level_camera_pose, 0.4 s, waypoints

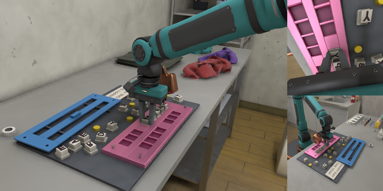R 24 401 730, 0 100 0, -88 0 47, 22. Camera 437, 1 40 92, 100 -4 0
R506600433500600500412500547022

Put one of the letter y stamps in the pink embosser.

R506600433500600500411500546036
